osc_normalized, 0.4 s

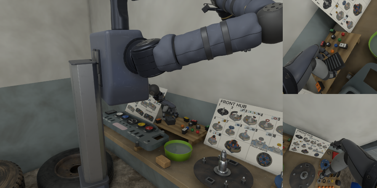R 490 -166 1439, 0 0 -100, 100 0 0, 96, tips 15 -12 123, 21 106 124, 4 106 125, -13 107 122, -28 104 102. L 443 252 984, 0 1 -100, -98 22 0, 35, tips 15 -13 124, 16 -79 125, 6 -45 63, -11 -43 56, -22 -42 51. Base. Camera -215 -794 1492, 39 88 -27, 91 -41 -3

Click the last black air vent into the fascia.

[0.000, 0.000, 0.000, 0.000, 0.000, 0.000, -1.00, 0.000, 0.000, 0.000, 0.000, 0.000, 0.000, 0.000, 0.000, 0.000, 0.000, 0.000, 0.000, 0.000, 0.000, 0.000, -0.359, -0.207, -0.003, -0.001, 0.002, -0.805, 0.60, 0.000, 0.000, 0.000, 0.000, 0.000, 0.000, 0.000, 0.000, 0.000, 0.000, 0.000, 0.000, 0.000, 0.000, 0.000, 0.000, 0.000, 0.000]
